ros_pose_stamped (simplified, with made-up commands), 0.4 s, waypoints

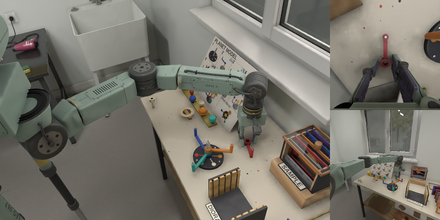R 867 38 26, 0 1 -100, -98 20 0, 35. Base. Camera 523 -578 801, 7 75 -66, 98 -19 -11
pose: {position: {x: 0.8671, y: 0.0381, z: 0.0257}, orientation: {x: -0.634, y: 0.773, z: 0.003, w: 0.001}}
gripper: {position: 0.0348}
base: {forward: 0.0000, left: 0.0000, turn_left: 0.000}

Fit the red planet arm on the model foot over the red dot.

pose: {position: {x: 0.8673, y: 0.0384, z: 0.0221}, orientation: {x: -0.634, y: 0.773, z: 0.002, w: 0.001}}
gripper: {position: 0.0171}
base: {forward: 0.0000, left: -0.0002, turn_left: 0.000}
